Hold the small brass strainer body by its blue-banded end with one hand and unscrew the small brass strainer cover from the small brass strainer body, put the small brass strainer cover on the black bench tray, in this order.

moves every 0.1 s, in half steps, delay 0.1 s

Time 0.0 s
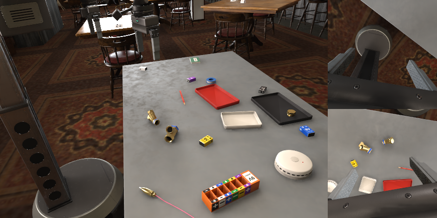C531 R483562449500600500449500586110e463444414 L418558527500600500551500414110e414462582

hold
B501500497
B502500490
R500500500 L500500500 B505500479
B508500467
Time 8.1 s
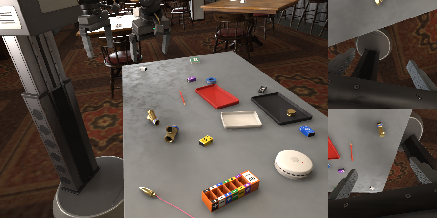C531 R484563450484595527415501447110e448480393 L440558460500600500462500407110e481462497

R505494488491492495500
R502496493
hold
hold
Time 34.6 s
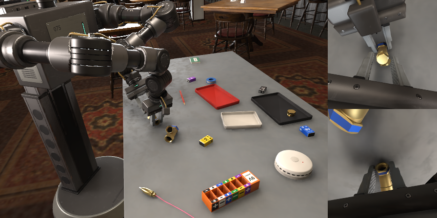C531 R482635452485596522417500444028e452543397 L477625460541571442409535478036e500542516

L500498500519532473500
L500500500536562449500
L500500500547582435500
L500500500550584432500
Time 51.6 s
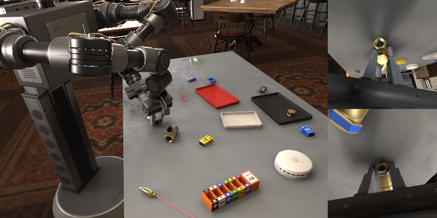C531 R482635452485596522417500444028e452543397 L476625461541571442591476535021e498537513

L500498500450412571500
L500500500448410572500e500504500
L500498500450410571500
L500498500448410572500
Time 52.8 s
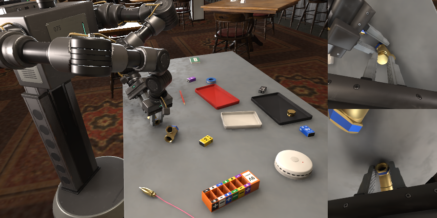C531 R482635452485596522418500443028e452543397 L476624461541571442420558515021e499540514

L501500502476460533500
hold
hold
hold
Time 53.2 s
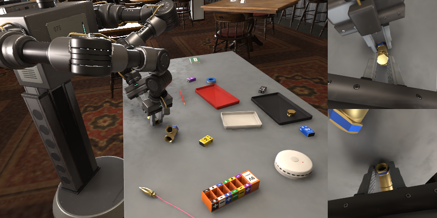C531 R482635452485596522417500444028e452543397 L476624461540571442409535479021e500542516

L500500500500500500515
hold
hold
hold
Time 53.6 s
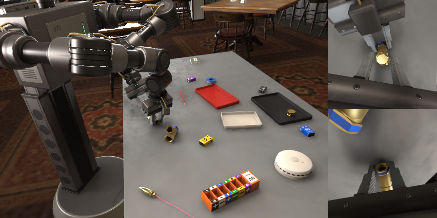C531 R482635452485596522417500444028e452543397 L476624461540571442409535479036e500542516

L500500500511516485500
L500500500529548460500
L500498500544574440500
L500498500547584432500e499490496
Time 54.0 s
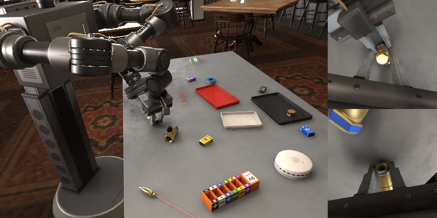C531 R482635452485596522417500444028e452543397 L476624461541571443414550501036e499541515

L500498500549586431500
L499500498549586431500
L499500498550586429500
L500500500549588428500
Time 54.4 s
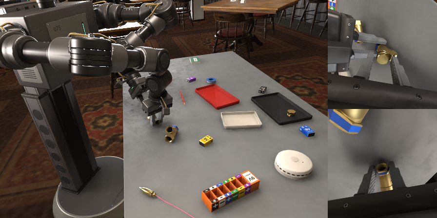C531 R482635452485596522417500444028e452543397 L476624461541571442470570565036e499539514

L500500500549588428500e499494498
L500500503549586431500
L498500501550586429500
L500500500549586431500
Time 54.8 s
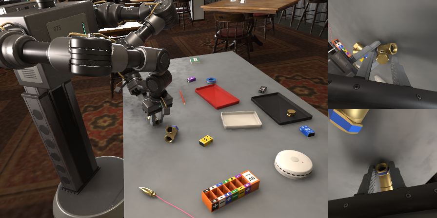C531 R482635452485596522417500444028e452543397 L476624461541571442543542580036e499538514

L499500498550588429500
L500500500550586429500e497494497
L497500500550586429500
L500498500549588428500e500490497
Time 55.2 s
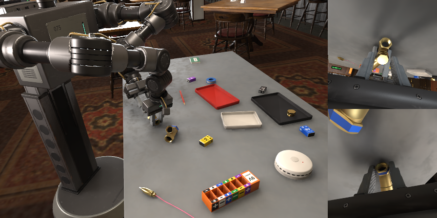C531 R482635452485596522417500444028e452543397 L476624461540571442585494552036e499538514

L500500500550588429500
L500500500549588431500
L498500501550588429500
L498500501550588429500
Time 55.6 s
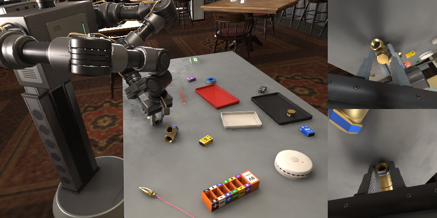C531 R482635452485596522417500444028e452543397 L476624461540571442578441482036e499537514

L498500501542574439500e494490490
L500500500529550460500
L500498500516528479500
L500498500508510491500
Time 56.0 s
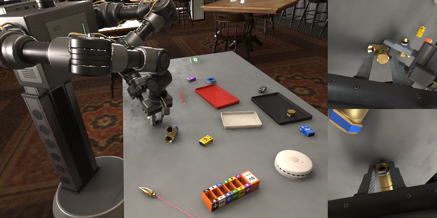C531 R482635452485596522417500444028e452543397 L476624461540571442543430443036e498535514

L500500500
hold
L500500500500500500464
hold
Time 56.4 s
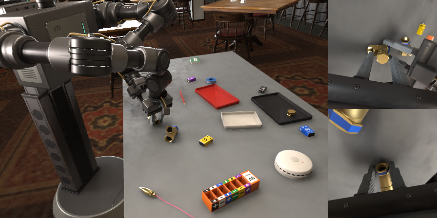C531 R482635452485596522417500444028e452543397 L476624461540571443542430442036e497535512

hold
hold
hold
hold
L500500500489482515500
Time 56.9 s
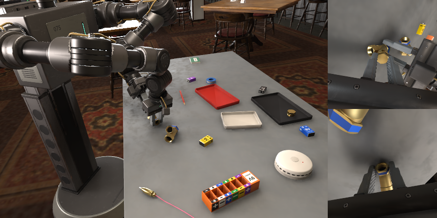C531 R482635452485596522417500444028e452543397 L476624461540571443541430442021e498535512

L500500500471450540500
L500500500455424561500
L500500500450414571500e504506502
L500500500448410572500
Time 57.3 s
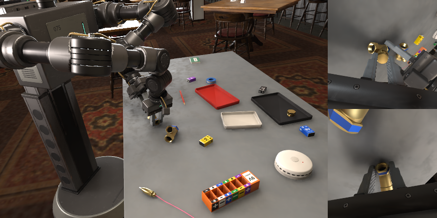C531 R482635452485596522417500444028e452543397 L476624461540571442569435468021e498536513

L498500501450410571500
L498500501450410571500
L498500501448412572500
L498500501448410572500
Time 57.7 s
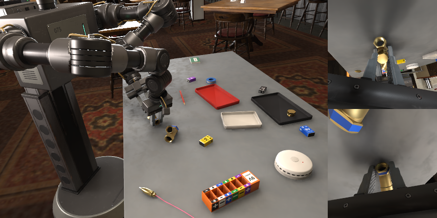C531 R482635452485596522418501443028e451543397 L476624461541571442591476534021e498536512

L498500501448410572500
L498500501450412571500
L497500500449410574500
L498500501449410574500
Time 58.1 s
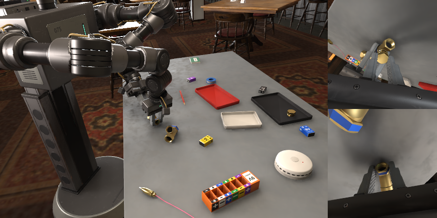C531 R482635452485596522418500443028e451544397 L476624461541570442553534578021e498537512

L498500501449412574500
L498500501448410572500
L498500501450412571500
L497498500450412571500
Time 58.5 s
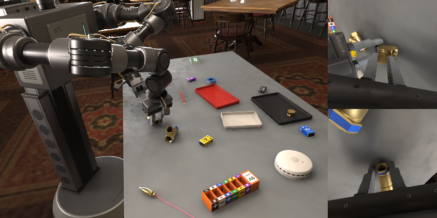C531 R482635452485596522418500443028e451544397 L476624461541571442479569569021e498538513

L497498500449412574500
L498498501458428559500
L497496503477460532500
L495494504
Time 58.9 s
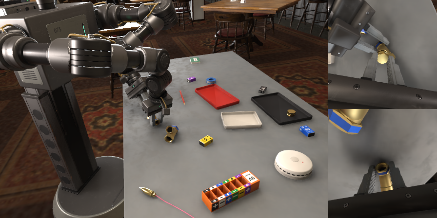C531 R482635452485596522417500444028e451544397 L476624461541571443422560519021e498539513

L495494504
L498496504500500500500
hold
hold
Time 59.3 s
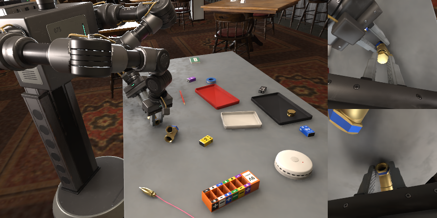C531 R482635452485596522417500444028e451544397 L475623462541571443419557512021e497537511

hold
L491486511e478464471
R500498500500500500527 L488474523501500502500e468432462
L505470540507500505500
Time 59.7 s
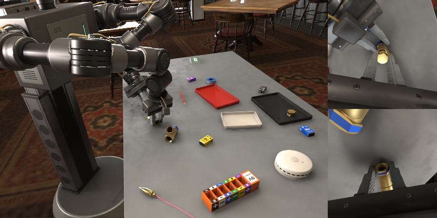C531 R482635452485596522417500444028e452543397 L474621463541571442419557512021e494531507

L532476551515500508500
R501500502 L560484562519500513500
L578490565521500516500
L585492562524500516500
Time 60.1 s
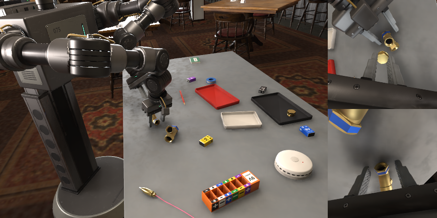C531 R482635452485596522417500444055e451543397 L479617471538577449416552516021e502528524

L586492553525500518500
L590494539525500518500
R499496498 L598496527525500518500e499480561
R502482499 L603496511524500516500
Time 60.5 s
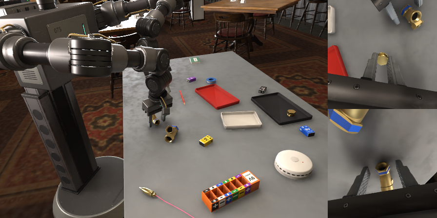C531 R482635452485596522417500444055e451543397 L499616482527590465410536524021e508527556

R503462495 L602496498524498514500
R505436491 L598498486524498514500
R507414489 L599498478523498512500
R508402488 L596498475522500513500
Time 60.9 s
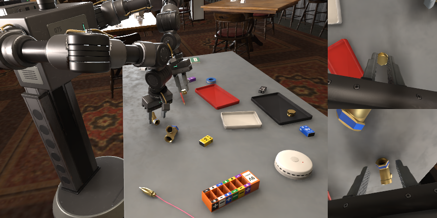C531 R483628451485596522417500444055e451539396 L516616482518596478407524528021e507525553

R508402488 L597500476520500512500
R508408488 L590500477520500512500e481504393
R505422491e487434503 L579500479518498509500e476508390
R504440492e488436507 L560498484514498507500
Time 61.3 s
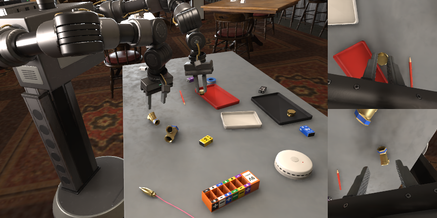C531 R484610449486596522417500444055e449527394 L535616478509599492406511531021e505526536

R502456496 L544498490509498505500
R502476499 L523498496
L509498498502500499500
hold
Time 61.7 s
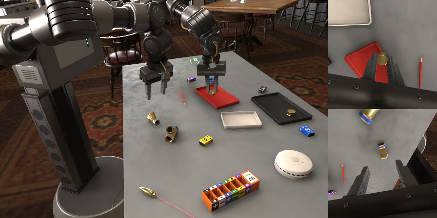C531 R485600448485596522417500444055e447518395 L544615475504600499405505531021e501528521

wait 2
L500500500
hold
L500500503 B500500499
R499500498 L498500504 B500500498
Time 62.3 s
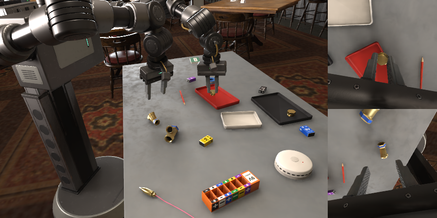C531 R485600448485596522417500444055e447518395 L544616475505600499405505531021e501528521

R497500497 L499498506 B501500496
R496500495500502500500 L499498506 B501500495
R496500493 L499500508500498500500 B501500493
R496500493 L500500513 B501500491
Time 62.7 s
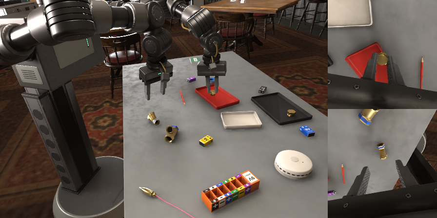C531 R484600446485596522417500445055e446518394 L544615474505600498405505532021e502528521

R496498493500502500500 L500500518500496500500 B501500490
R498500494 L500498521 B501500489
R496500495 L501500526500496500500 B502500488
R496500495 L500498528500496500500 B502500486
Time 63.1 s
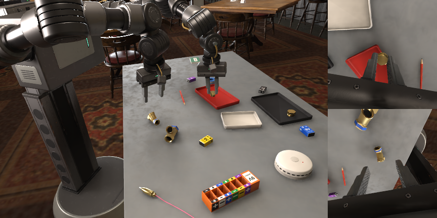C531 R483600442486596523414500448055e442518391 L543616473505600498406505532021e504528521

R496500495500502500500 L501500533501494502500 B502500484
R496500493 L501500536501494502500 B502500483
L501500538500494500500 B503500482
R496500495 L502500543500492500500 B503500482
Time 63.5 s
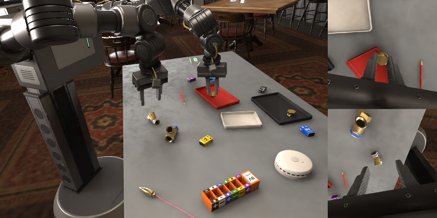C531 R480600436488596523412500453055e438518386 L543616471505600499406505533021e507527521

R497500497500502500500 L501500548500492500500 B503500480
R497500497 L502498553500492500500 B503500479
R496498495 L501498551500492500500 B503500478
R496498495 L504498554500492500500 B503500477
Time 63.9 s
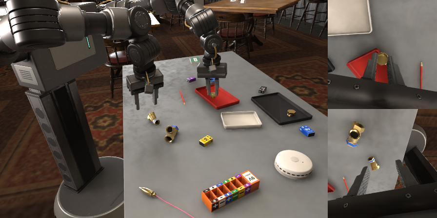C531 R477601429489596524409500459055e431518381 L543616470505600498406505534021e513526523

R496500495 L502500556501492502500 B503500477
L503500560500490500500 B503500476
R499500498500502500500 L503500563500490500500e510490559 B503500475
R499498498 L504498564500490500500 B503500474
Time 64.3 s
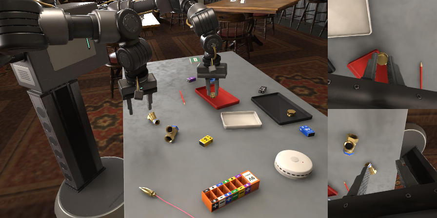C531 R471601420491596525406500466055e422518376 L543616469505600499406505534021e519525524

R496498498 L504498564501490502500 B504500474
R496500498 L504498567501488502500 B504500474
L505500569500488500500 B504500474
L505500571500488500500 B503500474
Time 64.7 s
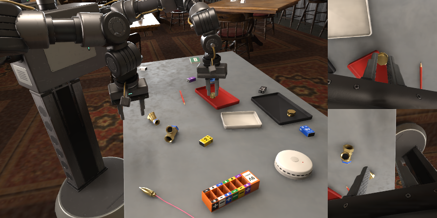C531 R466600413493596526404500473055e415518372 L543615468505600499406505535021e523524524

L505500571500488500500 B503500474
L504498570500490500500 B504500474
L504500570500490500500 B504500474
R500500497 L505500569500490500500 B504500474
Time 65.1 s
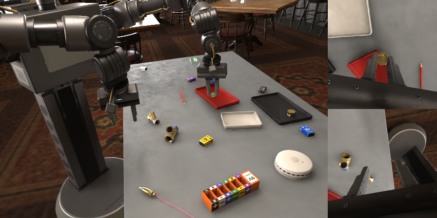C531 R460600405495596526402500481055e404518368 L543615469505600498406505535021e529524526

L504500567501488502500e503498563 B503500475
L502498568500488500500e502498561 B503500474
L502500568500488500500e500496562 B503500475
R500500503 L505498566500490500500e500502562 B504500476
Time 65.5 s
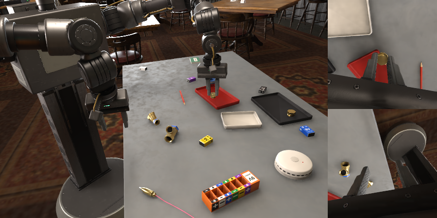C531 R455600398497596526401500487055e398518366 L543616469505600498406505534021e532524526

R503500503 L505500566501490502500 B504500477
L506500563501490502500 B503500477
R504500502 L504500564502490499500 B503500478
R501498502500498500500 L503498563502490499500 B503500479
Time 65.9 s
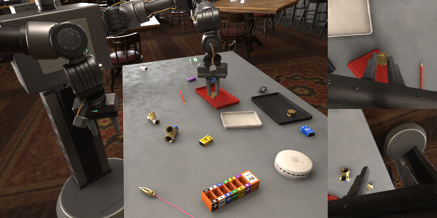C531 R449601392499596527400500495055e388518364 L543616470504600499406505534021e536525527

R503500503 L502498558500490500500 B503500480
L504500554500490500500 B502500481
R504500502 L505500553500492500500 B502500482
R504498502 L504500551500492500500 B502500483
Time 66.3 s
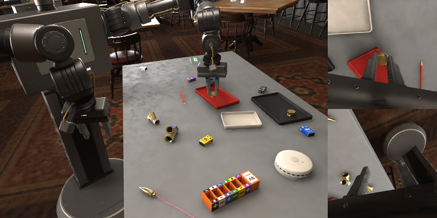C531 R444601388500596527400500499055e382518364 L543616471505600499406505533021e538527529

R504498505500498500500 L501498548500492500500 B502500485
R504500505 L503500544500492500500 B502500486
R505500503 L503500541500494500500 B502500488
R504500502 L504500539500494500500 B502500489
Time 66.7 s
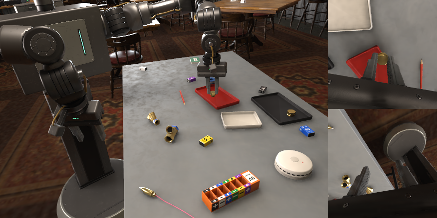C531 R440600386501596527400500503055e379518364 L544615472505600498406505532021e539529531

R505500503500498500500 L501500533500494500500 B501500491
R505500503 L502500530 B501500492
R505500503 L501500526502496499500e496500524 B501500493
R504500502500498500500 L501498523500496500500 B501500494
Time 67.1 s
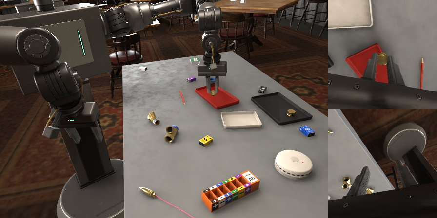C531 R439600384501596527400500504055e377518364 L544616474505600498405505532021e539531533

R504500502 L500500516
R505500503 L502500514500498500500 B500500498
R507498505 L500500513500498500500
R505500503499498498500 L501498510
